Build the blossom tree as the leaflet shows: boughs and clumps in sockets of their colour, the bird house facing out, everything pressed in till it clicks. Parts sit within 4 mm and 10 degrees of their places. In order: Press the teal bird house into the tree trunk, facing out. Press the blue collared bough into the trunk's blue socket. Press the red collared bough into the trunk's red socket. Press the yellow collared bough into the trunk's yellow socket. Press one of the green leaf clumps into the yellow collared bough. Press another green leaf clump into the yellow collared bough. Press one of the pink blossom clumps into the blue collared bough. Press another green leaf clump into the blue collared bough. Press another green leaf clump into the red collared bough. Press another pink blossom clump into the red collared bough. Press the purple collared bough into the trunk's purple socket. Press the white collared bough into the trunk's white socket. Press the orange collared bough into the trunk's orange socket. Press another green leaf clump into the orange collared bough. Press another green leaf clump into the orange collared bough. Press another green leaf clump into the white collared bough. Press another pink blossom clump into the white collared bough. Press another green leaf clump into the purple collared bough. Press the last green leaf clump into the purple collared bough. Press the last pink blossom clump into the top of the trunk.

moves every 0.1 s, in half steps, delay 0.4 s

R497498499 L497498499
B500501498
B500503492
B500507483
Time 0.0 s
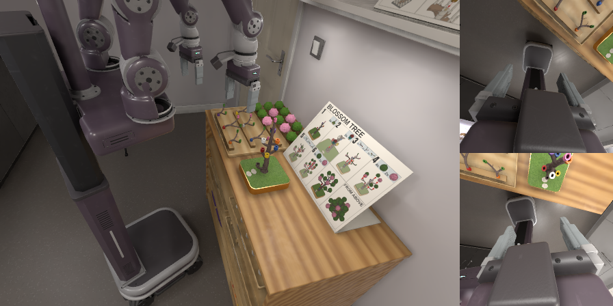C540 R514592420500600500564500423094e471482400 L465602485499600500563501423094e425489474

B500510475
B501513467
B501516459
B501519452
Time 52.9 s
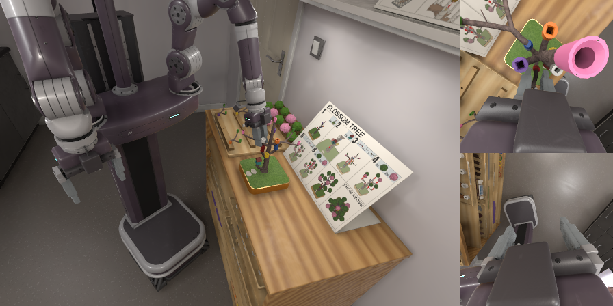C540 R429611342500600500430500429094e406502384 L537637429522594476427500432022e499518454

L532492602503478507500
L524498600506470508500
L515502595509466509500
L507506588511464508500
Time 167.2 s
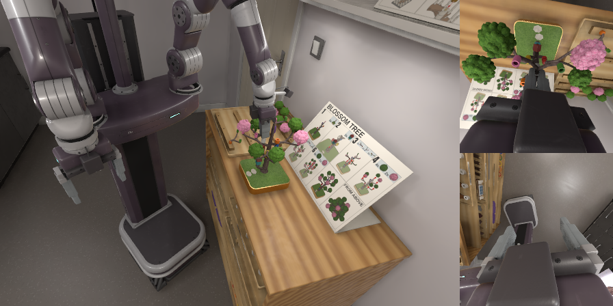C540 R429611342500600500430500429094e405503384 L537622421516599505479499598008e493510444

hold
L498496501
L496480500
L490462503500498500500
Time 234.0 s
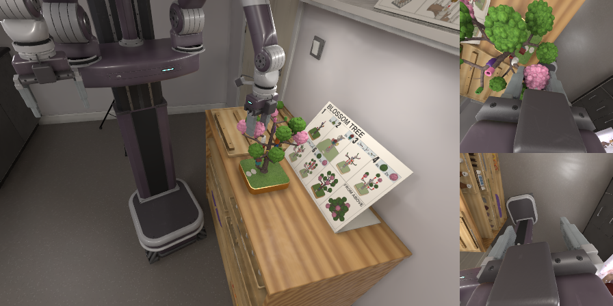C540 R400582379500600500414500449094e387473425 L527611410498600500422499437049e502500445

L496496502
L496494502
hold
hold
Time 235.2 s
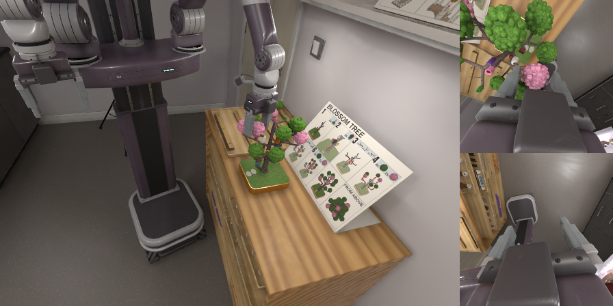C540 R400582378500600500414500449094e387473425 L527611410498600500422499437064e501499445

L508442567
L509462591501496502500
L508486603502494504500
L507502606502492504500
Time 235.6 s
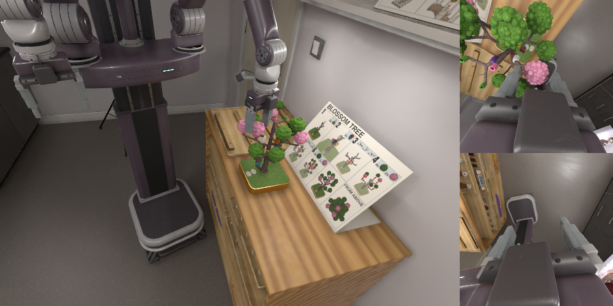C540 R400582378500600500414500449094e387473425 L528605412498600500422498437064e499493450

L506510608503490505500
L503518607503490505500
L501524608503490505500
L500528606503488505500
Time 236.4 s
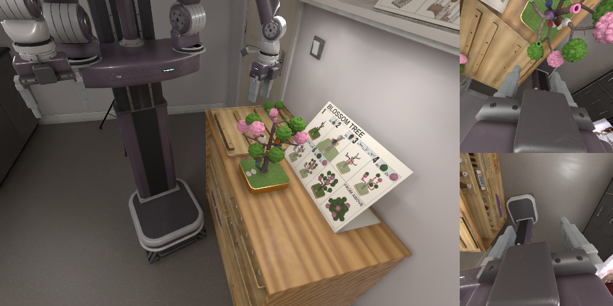C540 R400582378500600500414500449094e387473425 L531602455491600499431493428064e504486474

L509540602504482498500e535530559
L513542600504482498500e535532563
L517544599505480496500e533536564
Re503496496 L521546599505480493500e527538565
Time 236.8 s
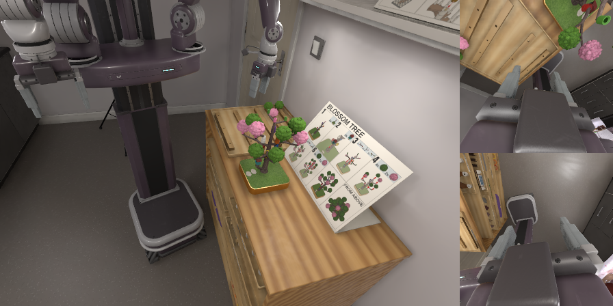C540 R400582379500600500414500449094e387474425 L533610477488599498439491421064e513490485

L523548598505478491500e523542566
L526548594504476489500e521546567
L532548593504476489500e520548568
L537548591503476488500
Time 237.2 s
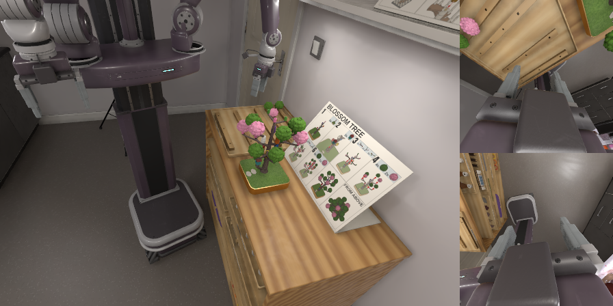C540 R400582379500600500414500449094e387474425 L537620498490599497451493413064e520498500

L540548587502474486500
L544548587504474485500
L550548585504474485500
L554548580502472486500
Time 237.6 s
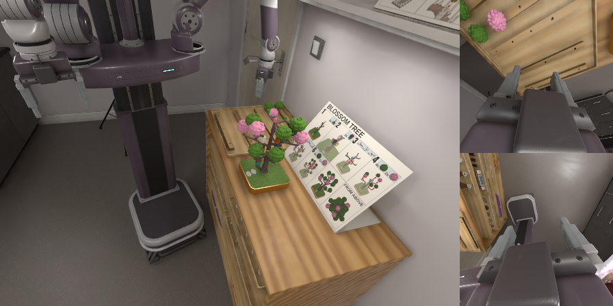C540 R400582379500600500414500449094e387474425 L544631518497600497467496406064e524508515

L557546577502472486500
L564544573502474486500
L569542569502476486500
L571540564503476488500
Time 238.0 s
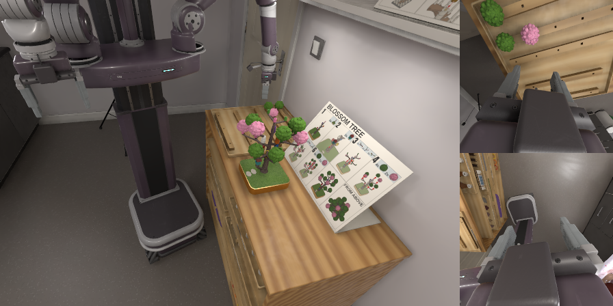C540 R400582379500600500414500449094e387474425 L555642537508600498486499401064e526522527

L568534554502478490500
L554526538501484493500
L535516523502490495500
L516506510
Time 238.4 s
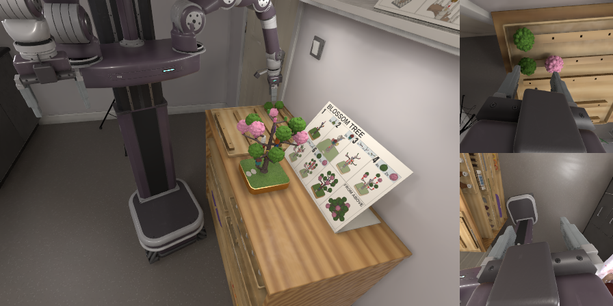C540 R400582379500600500414500449094e387474425 L570652553517599500506499400064e529538533

hold
hold
hold
hold
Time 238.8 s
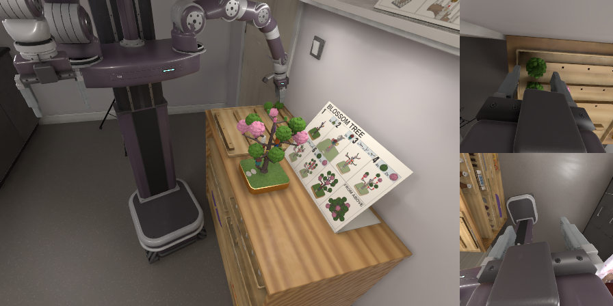C540 R400582379500600500414500449094e387474425 L581657560520598503516499401064e530548534

hold
L499498498
hold
L499498498
hold
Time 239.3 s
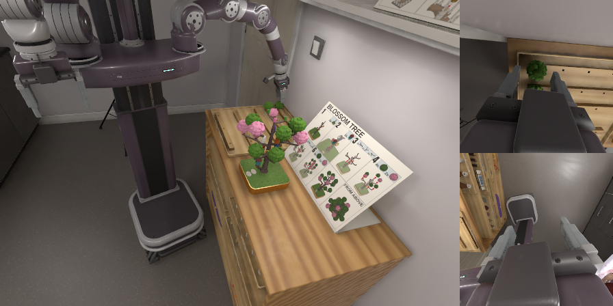C540 R400582379500600500414500449094e387474425 L581657560521598503516500401064e530548534

hold
L497516495
L497534493
L497538495
L497536499
L497530499
L499518498
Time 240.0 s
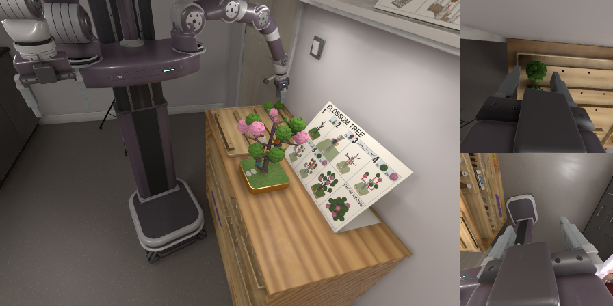C540 R400582379500600500414500449094e387474425 L581660559520598503516500401064e530552534

L500508500
hold
hold
L497496499500500500460
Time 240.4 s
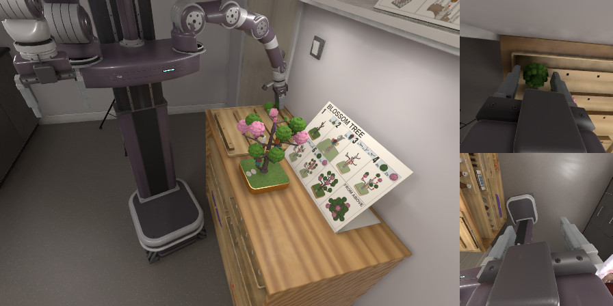C540 R400582379500600500414500449094e387474425 L580668559520598503516500401064e529559533

L497498499500500500460
L497498499500500500460
L497498499500500500490
L500498500500500500490
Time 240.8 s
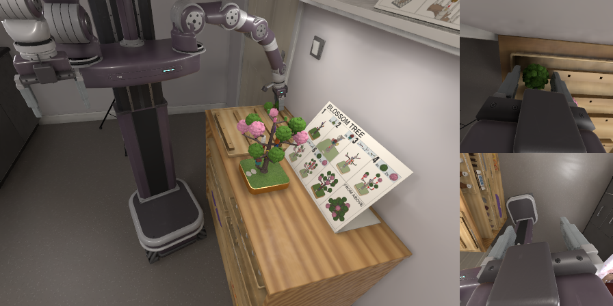C540 R400582379500600500414500449094e387474425 L581669559521598503516500401064e529560533

L500498500500500500490
hold
L497498499
hold
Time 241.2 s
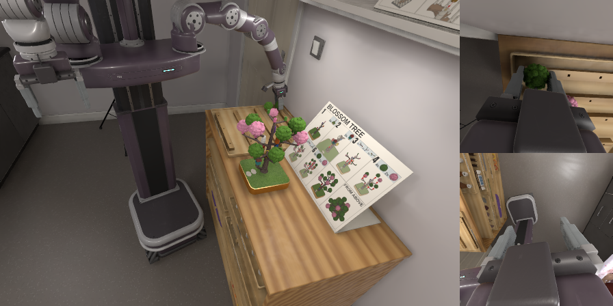C540 R400582379500600500414500449094e387474425 L580669559520598503516499401049e529560534

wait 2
L497476499
L495452498
L474432488501500502500
L451420473500500504500
L433424457499500507500
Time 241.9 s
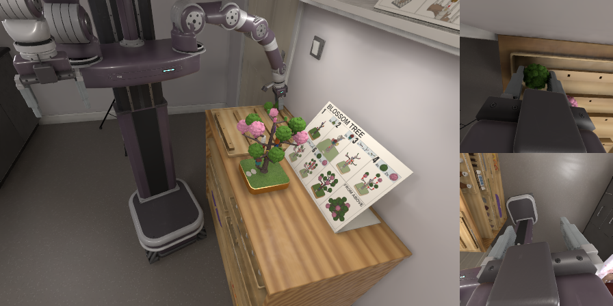C540 R400582379500600500414500449094e387474425 L580667559521598503516500401049e530557534

L425438445496498511500
L425448436497498512500
L428452428498498514500
L432452424499498516500
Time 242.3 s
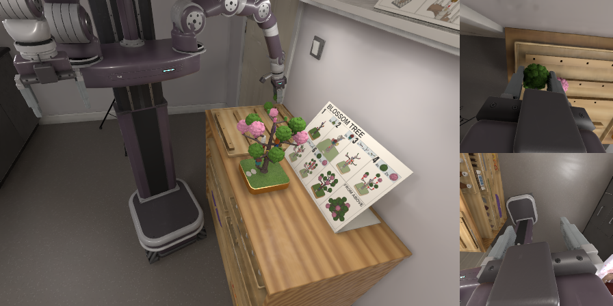C540 R400582379500600500414500449094e387474425 L571651554519598504516501401049e528535532

L437452420497498517500
L445452413496498515500
L452452410498498514500
L462450407499498512500
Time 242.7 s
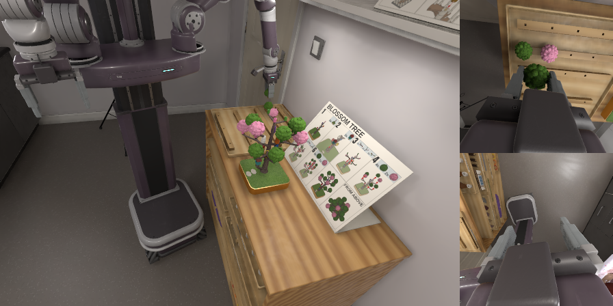C540 R400582379500600500414500449094e387474425 L556640539510599504518502402049e526518525

L469450404497500508500
L474450401496500506500
L483452401
L491452400496500500500
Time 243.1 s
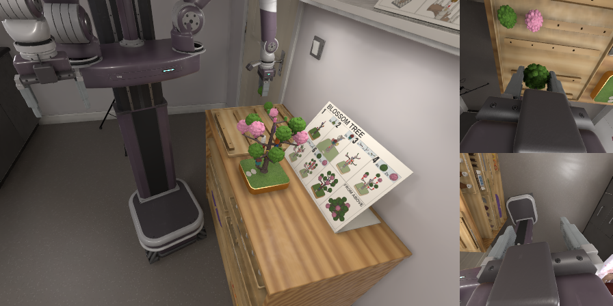C540 R400582379500600500414500449094e387474425 L545629520501600503520503402049e523505512

L498450399496500495500
L505450400497500493500
L511450399496502491500
L518450400497502488500
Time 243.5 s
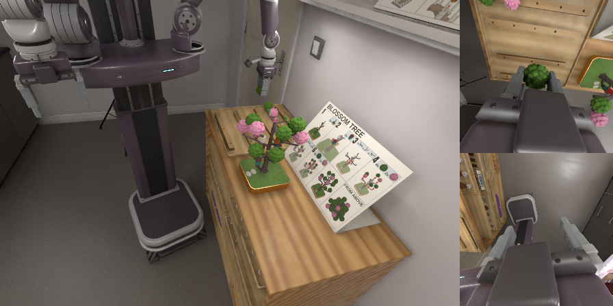C540 R400582379500600500414500449094e387474425 L542618499499600503520503402049e518495496

L521452401496502487500
L526454403496502487500
L531454403496502487500
L532458400497502488500
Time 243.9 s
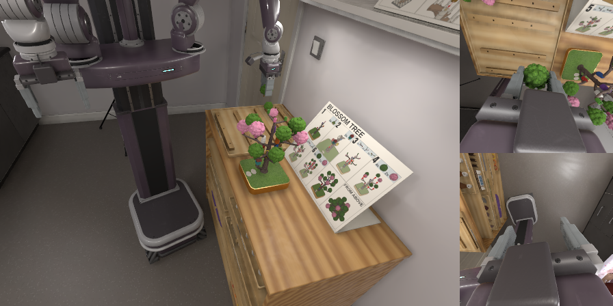C540 R400582379500600500414500449094e387474425 L544608477507600502519501402049e509488483

L533462402497502490500
L528470402498502492500
L520478408497502495500
L508488429498502496500
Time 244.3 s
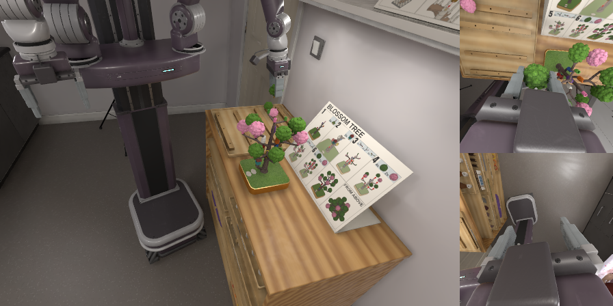C540 R400582379500600500414500449094e387474425 L550599458516599500518498402049e505485476

L501494455
L498498477
hold
hold
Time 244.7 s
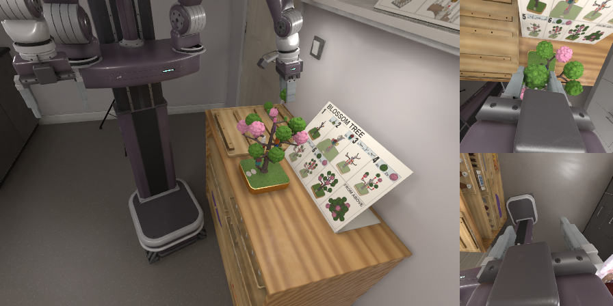C540 R400582378500600500414500449094e387474425 L555594437521598500516497401049e503487465

hold
hold
hold
L497498504
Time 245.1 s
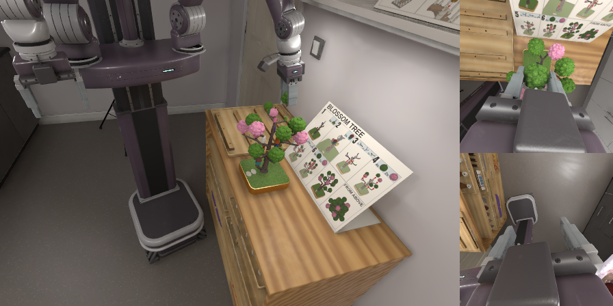C540 R400582379500600500414500449094e387473425 L555594433521598499516496401049e503488463

hold
hold
hold
hold
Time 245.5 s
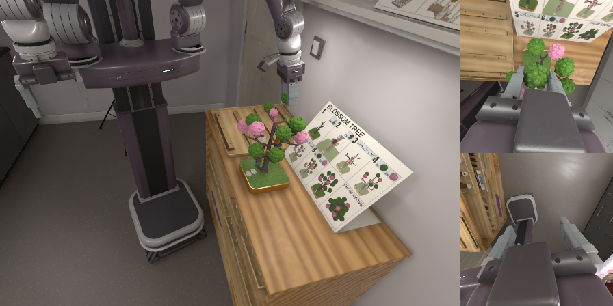C540 R400582378500600500414500449094e387474425 L555594434521598499516496401049e503488463

hold
hold
hold
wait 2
L503514501
